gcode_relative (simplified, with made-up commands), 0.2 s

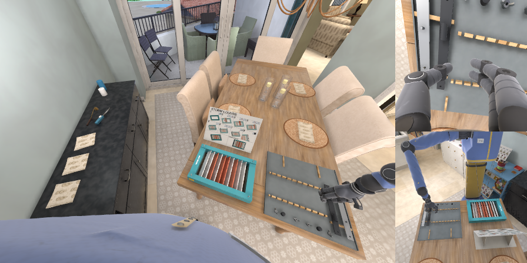R 609 -640 101, 0 0 -100, -11 99 0, 37, tips 0 -31 177, 15 29 178, -15 29 178. Base. Camera 128 17 975, 61 24 -76, 35 -94 -1

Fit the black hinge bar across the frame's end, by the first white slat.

G91 G1 X-6.8 Y-34.9 Z-12.5 A-0.2 B0.0 C-4.0 S37.3
